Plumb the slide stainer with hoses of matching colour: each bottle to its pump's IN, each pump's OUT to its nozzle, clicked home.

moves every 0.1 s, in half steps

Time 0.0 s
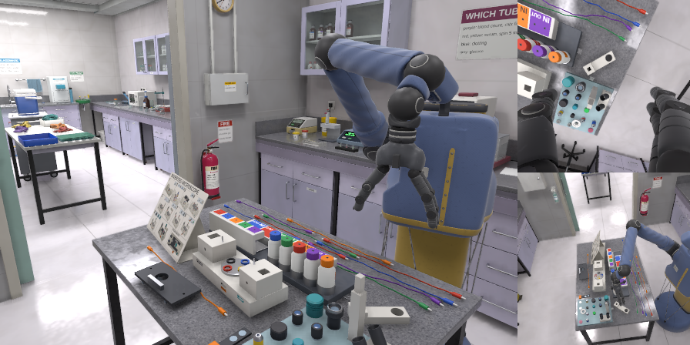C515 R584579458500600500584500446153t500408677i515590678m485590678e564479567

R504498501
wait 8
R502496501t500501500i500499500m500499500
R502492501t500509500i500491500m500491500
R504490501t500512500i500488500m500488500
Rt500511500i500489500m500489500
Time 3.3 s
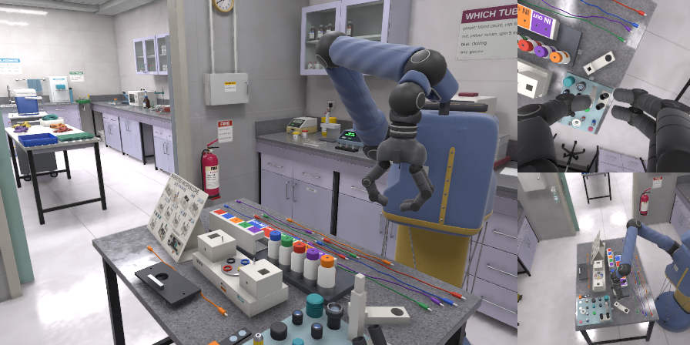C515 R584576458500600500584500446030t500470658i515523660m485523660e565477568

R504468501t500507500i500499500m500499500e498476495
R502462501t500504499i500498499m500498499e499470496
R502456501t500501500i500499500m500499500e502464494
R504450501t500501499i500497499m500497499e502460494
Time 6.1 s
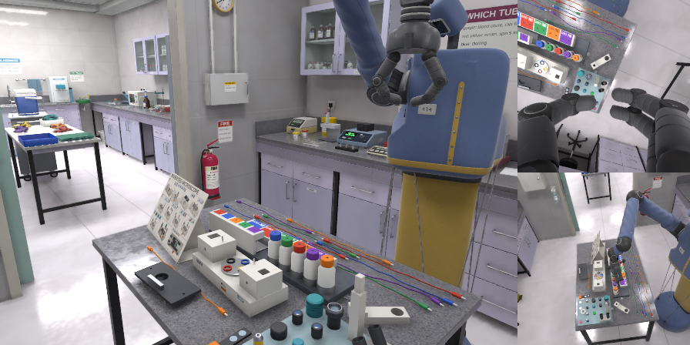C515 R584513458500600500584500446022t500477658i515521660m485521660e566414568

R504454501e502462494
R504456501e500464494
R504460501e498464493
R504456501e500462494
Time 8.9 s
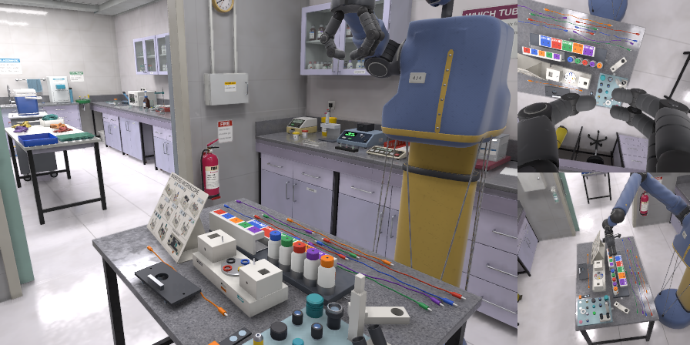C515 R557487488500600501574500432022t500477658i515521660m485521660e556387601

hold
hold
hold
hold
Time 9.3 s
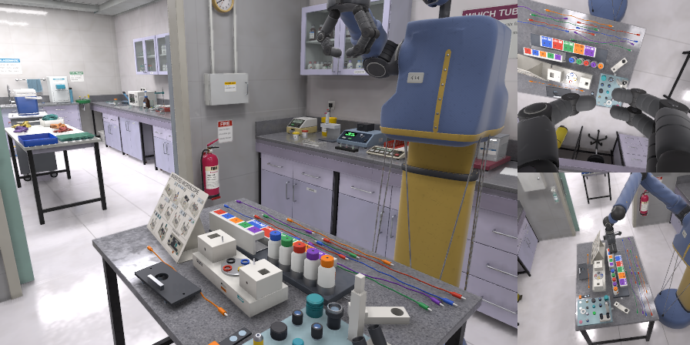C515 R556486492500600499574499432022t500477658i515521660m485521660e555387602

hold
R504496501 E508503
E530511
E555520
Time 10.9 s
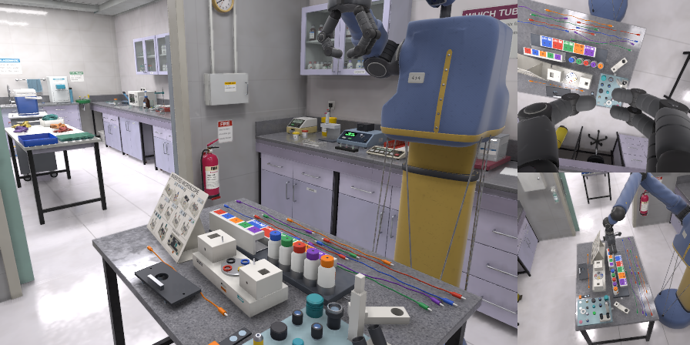C515 R556487491500600500574500432022t500477658i515521660m485521660e555387603

R489500517500504500500
R483504525499504502500
R476506533501506503500
R471508539501508503500
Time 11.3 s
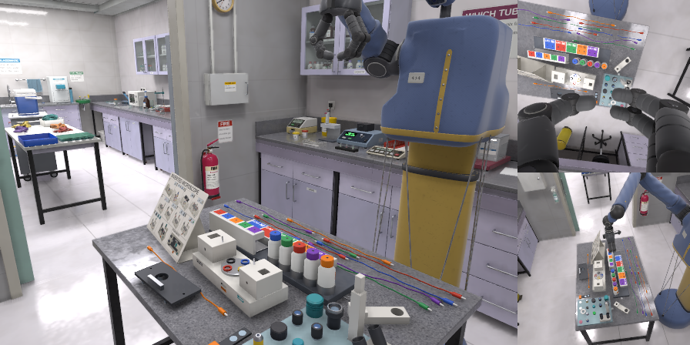C515 R550488497499600500571501429022t500477658i515521660m485521660e551388607

R468510544502508501500e475506535
R466512552502508501500e472506542
R463514558501510503500e467508546
R460518565501512503500e464512551
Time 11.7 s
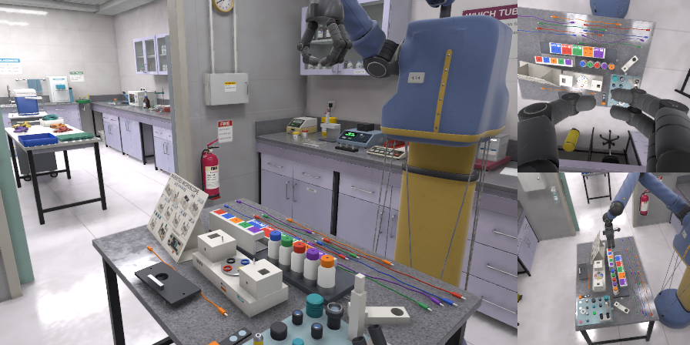C515 R542492509498600500565501424022t500477658i515521660m485521660e545388617

R459522571502512501500e462514557
R460524574502512501500e462516559
R463526575502512501500e461518561
R466528579502512501500e461522566
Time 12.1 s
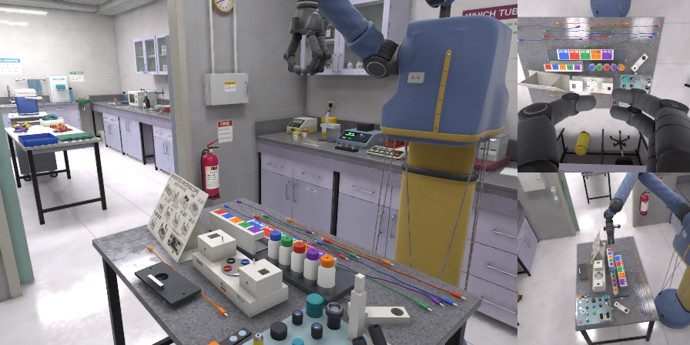C515 R532498525498600501558502419022t500477658i515521660m485521660e537391631

R469530581502512501500e462524568
R474532581502512501500e464526569
R478532581500512500500e466526570
R481534580500512500500
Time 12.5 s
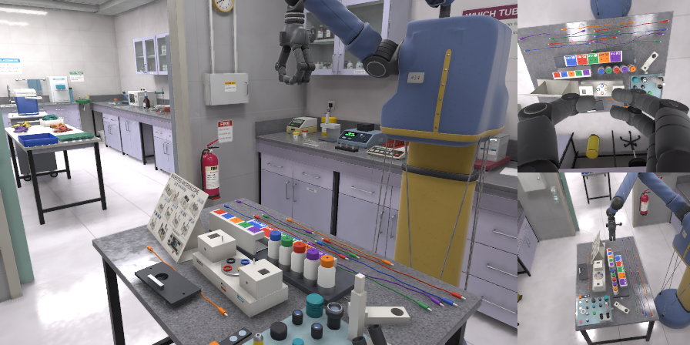C515 R526506543498600501551502414022t500477658i515521660m485521660e529396648

R486534579500510500500
R490534576500510500500
R493534571500510500500
R497534566501510498500e482530556
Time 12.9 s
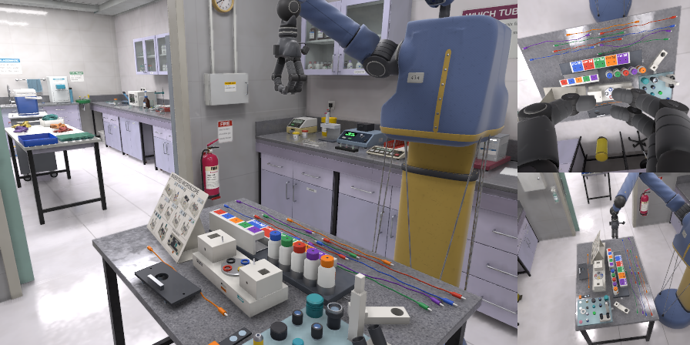C515 R523514559498600500544501410022t500477658i515521660m485521660e523403664

R500532561501508498500
R505528556500508500500
R506524550500506500500
R506522544501506498500
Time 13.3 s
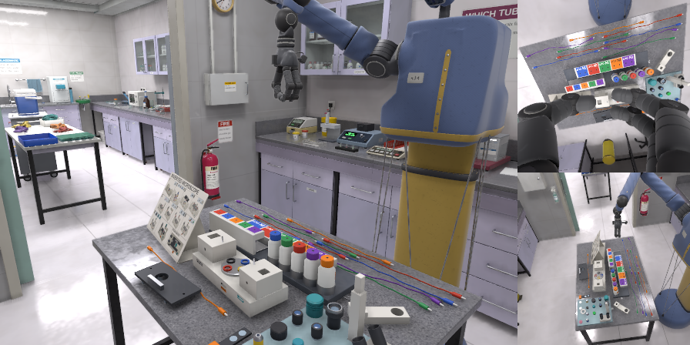C515 R523520571499600500539500408022t500477658i515521660m485521660e520408675

R507520538501506498500
R507516531
R506512523500504500500
R508508515
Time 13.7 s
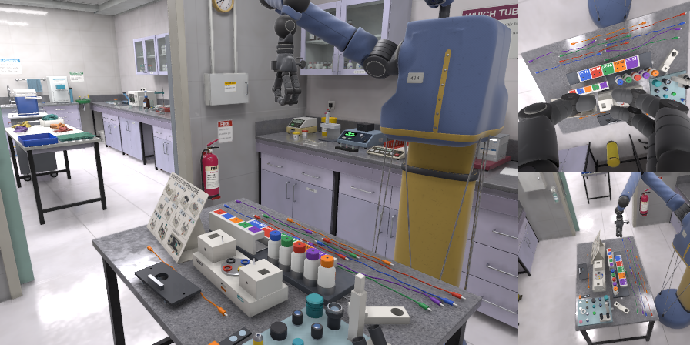C515 R523525577500600500536500407022t500477658i515521660m485521660e519412682

R508504511
hold
hold
R502504505t500499500i500502500m500502500
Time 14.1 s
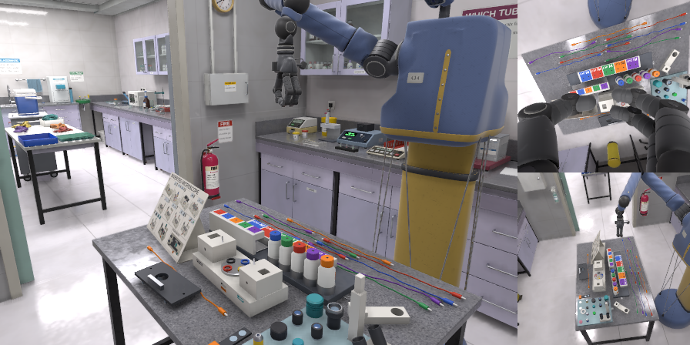C515 R524525578500600500536500407022t500477658i515521660m485521660e518413683

R501514516t500497500i500503500m500503500
R495528531500502500500i500503500m500503500e492524532
R492544546e490534542
R487560559e484550553
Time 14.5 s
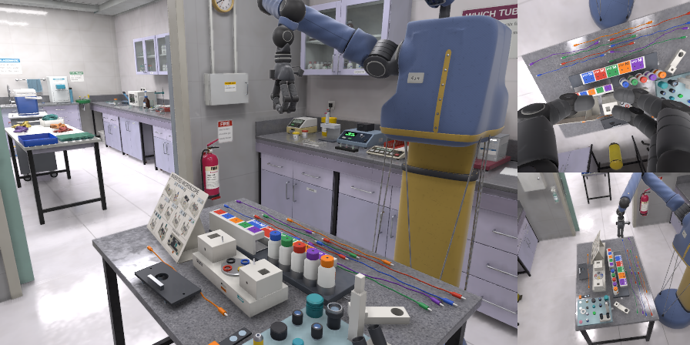C515 R522533586500600500535500406028t500474658i515524660m485524660e517418689

R482572565e483562559
R481578567e485568560
R480578564e483584563
R479578561e483596563
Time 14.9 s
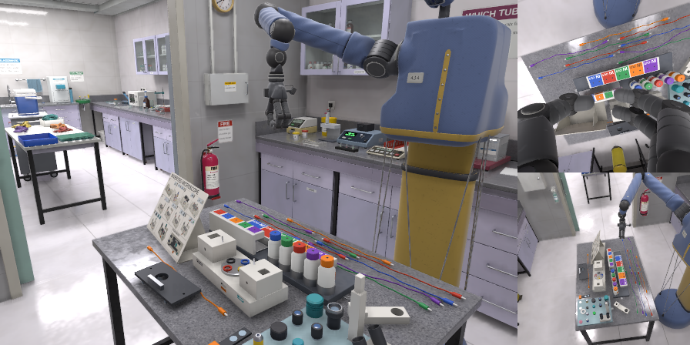C515 R517551600501600500535500406028t500474658i515524660m485524660e514432702

R479580561e490586562
R479580559e497570557
R477580558499502502500e502564553
R475580557499508502500
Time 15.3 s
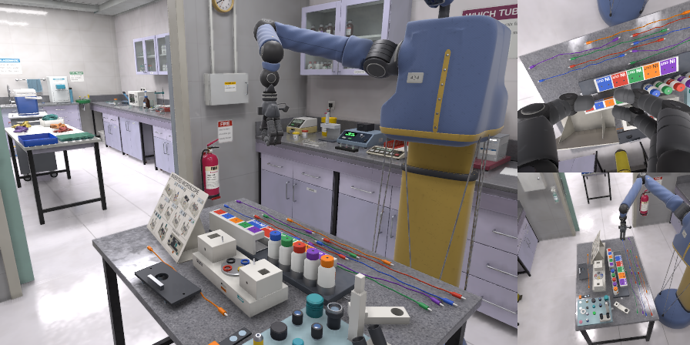C515 R511569613501600500534499406028t500474658i515524660m485524660e513448714

R473582556502514501500
R471582555502518501500
R471582555499520502500e511554544
R471582555499520502500
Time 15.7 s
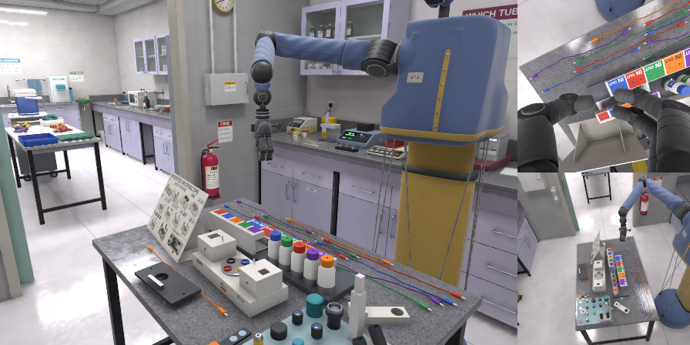C515 R504588625501600500521500402028t500474658i515524660m485524660e514460723

R470580554499522502500
R470580554499524502500
R470580554501526503500
R467578555501528503500
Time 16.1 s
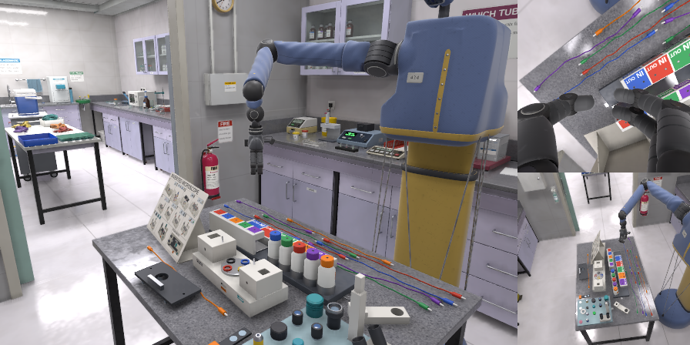C515 R496607637501600500502500400028t500474658i515524660m485524660e516470729

R466576557499528502500
R466576561499530502500
R467574564499532502500
R468570567499532502500
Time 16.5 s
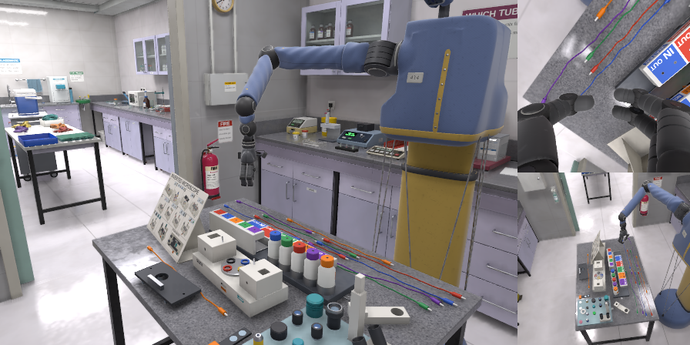C515 R488624650501600500479500402028t500474658i515524660m485524660e518477734

R469566569499532502500
R470562575499534502500
R472558580501536503500
R475552586501534503500
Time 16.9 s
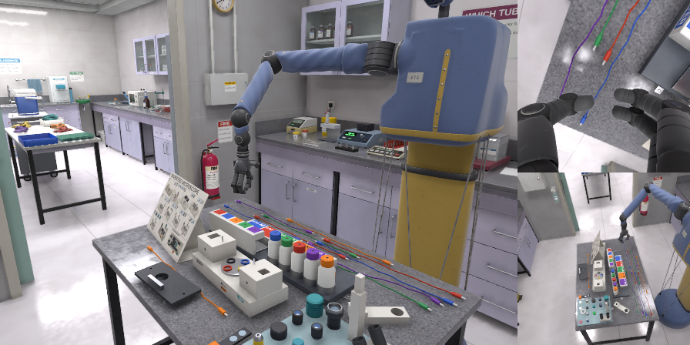C515 R481638667501600500455501411028t500474658i515524660m485524660e522483740

R478546590499532502500
R481538594499530502500
R483534597501528503500
R490530598502518501500
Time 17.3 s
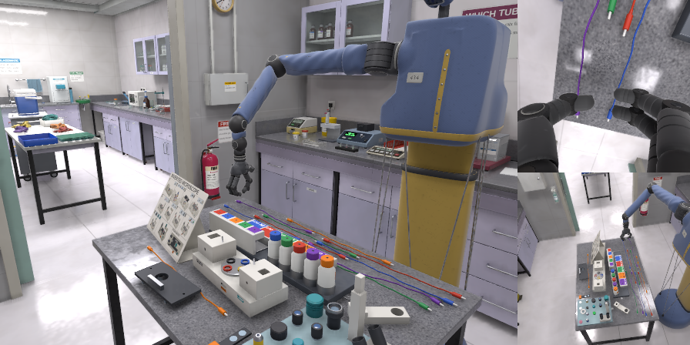C515 R477648688501600500437501423028t500474658i515524660m485524660e528487749

R491526595500510500500
R496520586
R499516572
R503514551
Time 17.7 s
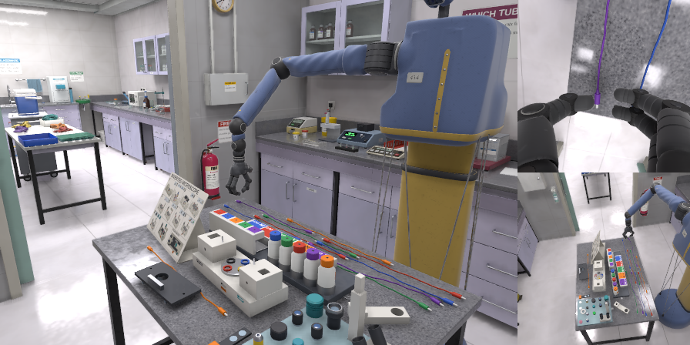C515 R475653705501600500435500424028t500474658i515524660m485524660e534490756

R502514535
R503512520
R502508510
R503502504
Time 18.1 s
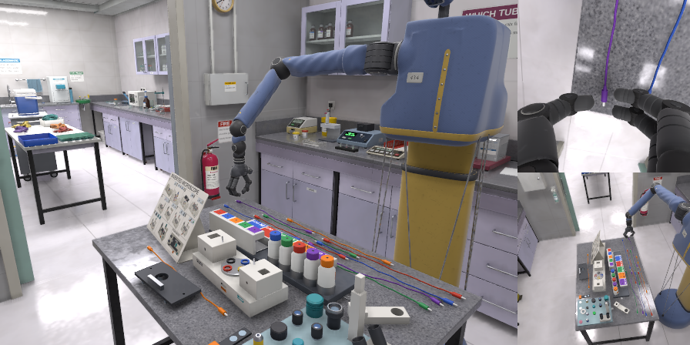C515 R475656709501600500435500424028t500474658i515524660m485524660e535490756

hold
hold
hold
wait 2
R502496501
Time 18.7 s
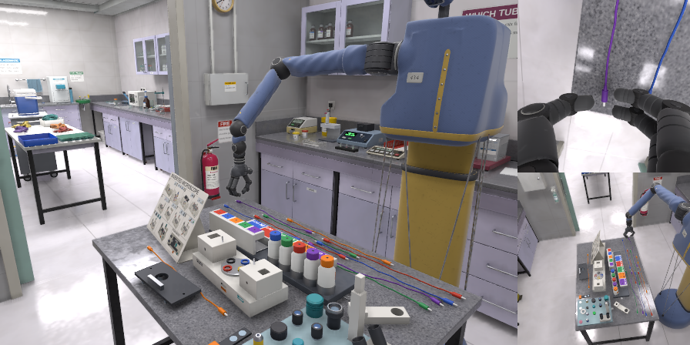C515 R475656709501600500435500424028t500474658i515524660m485524660e535490756

hold
hold
hold
R505502496t500503500i500499500m500499500
R508508493499500502500t500507498i500495498m500495498
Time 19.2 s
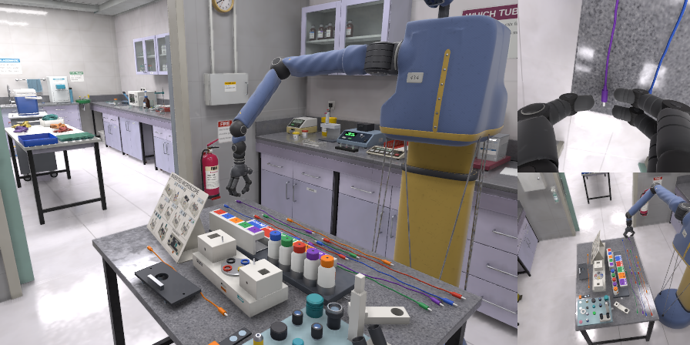C515 R475656709501600500435500424028t500474658i515524660m485524660e534490756

R507516490t500503499i500498499m500498499
R508522493t500506498i500495498m500495498
R507524495501502503500t500499501i500500501m500500501
R506524497t500501500i500498500m500498500e476504467
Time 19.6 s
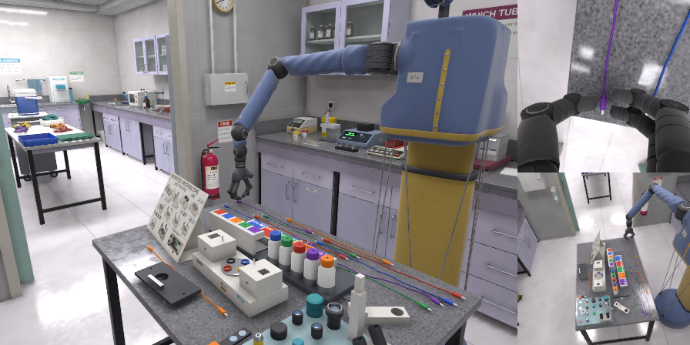C515 R476662707500600500434500425018t500480657i515520659m485520659e530489751

R505524498500500500500t500497501i500501501m500501501e478508468
R504524500t500498501e480512469
R503518499
R503514499
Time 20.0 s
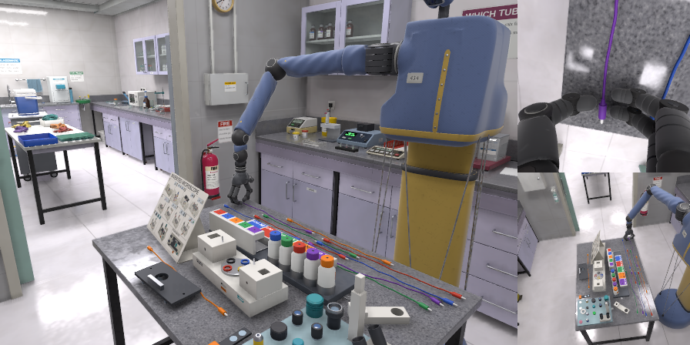C515 R476667707500600500434500425021t500478658i515521660m485521660e527491747

hold
R504498500
Ri500501501
Rt500500501
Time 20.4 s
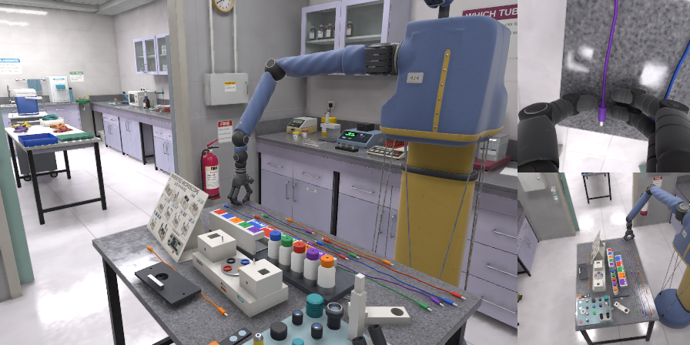C515 R476668707500600500434500425021t500478658i515521659m485521659e526491746

Rm500500501
R502494501
R499492502i500501501
R499496502i500500501
R500500500e497508492
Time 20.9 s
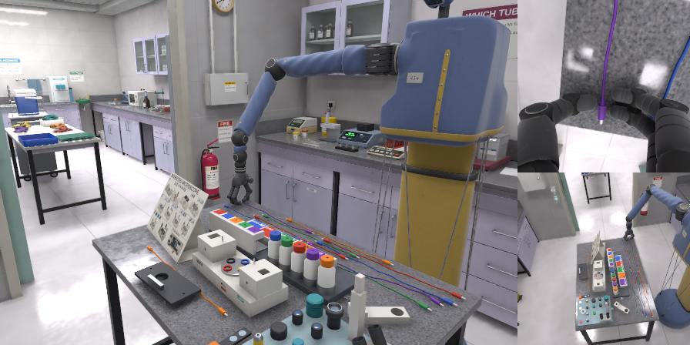C515 R476668707500600500434500425022t500477659i515521660m485521660e526491746

R502500501
Ri500501500
R502500501
Rt500504500i500496500m500496500
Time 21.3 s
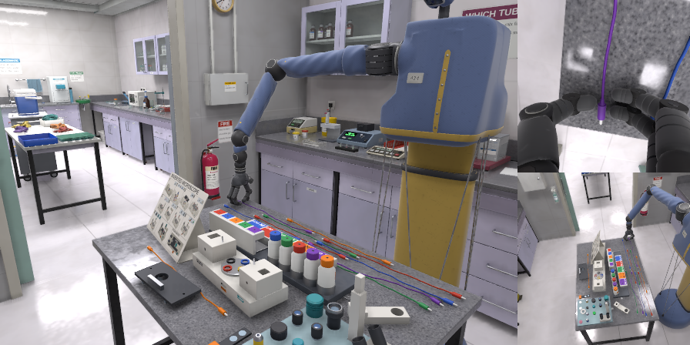C515 R476668707500600500434500425021t500478659i515521660m485521660e527492747

Rt500505500i500495500m500495500
hold
Rt500504500i500495500m500495500
Ri500496500m500495500
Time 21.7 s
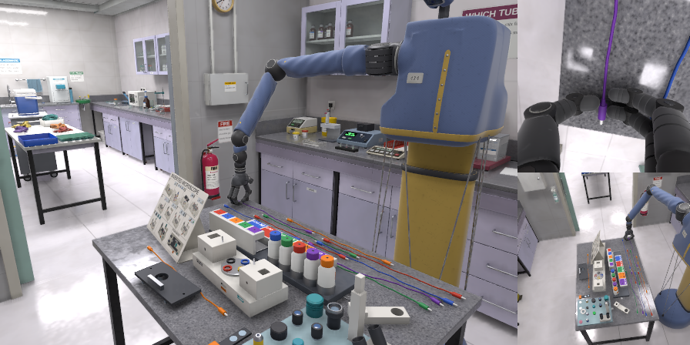C515 R475668707500600500434500425010t500483658i515515660m485515660e527492747

Rt500503500i500496500m500495500
Rt500498500i500496500m500501500
Ri500496500m500501500
Ri500496500
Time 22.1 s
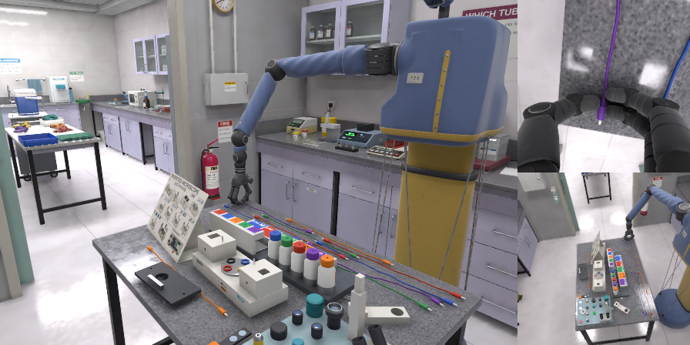C515 R475668707500600500434500425008t500482658i515511659m485514660e527492747

Ri500496501
Ri500496501
Ri500496501
Ri500495500
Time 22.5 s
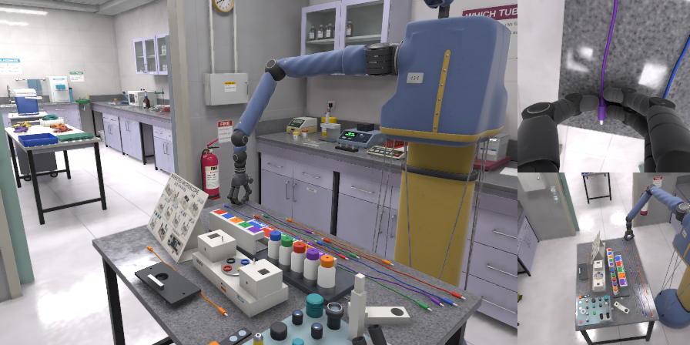C515 R475668707500600500434500425007t500481658i515507660m485514660e527492747

Ri500495500
Rt500502500i500499500m500499500
Rt500505499i500499499m500497499
R504500502t500508497i500497498m500495498
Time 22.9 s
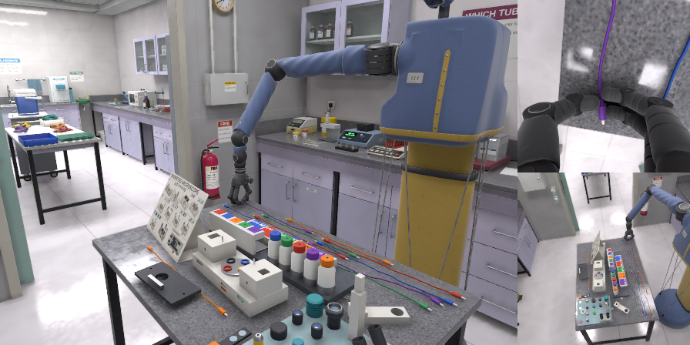C515 R475668707500600500434500425005t500483658i515506660m485514660e527492747

Rt500508496i500495497m500494497
Rt500507497
R504496502m500494498
R504490502
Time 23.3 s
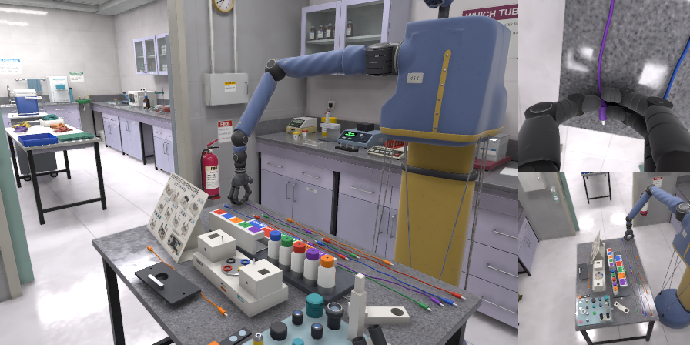C515 R475668707500600500434500425002t500485658i515505659m485514660e527492747

R504482502t500505498i500496498
R504476500t500503499i500498499m500496499
R503474499i500498500
R501474498
